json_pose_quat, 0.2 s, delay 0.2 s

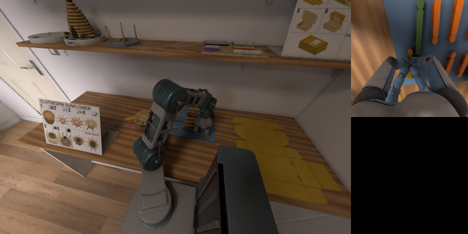R -107 -448 39, 0 1 -100, -78 -63 0, 7, tips 0 -11 159, 16 0 158, 0 15 158, -12 0 158. Base. Head -78 44. Camera -43 83 675, 15 -70 -69, -98 -21 0
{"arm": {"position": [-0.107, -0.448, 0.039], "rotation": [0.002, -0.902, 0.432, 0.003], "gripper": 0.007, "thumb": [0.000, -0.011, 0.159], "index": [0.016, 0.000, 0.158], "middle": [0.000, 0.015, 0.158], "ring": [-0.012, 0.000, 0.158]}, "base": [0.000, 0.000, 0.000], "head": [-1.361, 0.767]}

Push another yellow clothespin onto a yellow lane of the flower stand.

{"arm": {"position": [-0.105, -0.449, 0.049], "gripper": 0.000, "thumb": [0.000, 0.006, 0.150], "index": [-0.006, 0.000, 0.146], "middle": [0.000, -0.007, 0.146], "ring": [0.008, 0.000, 0.146]}, "head": [-1.360, 0.767]}
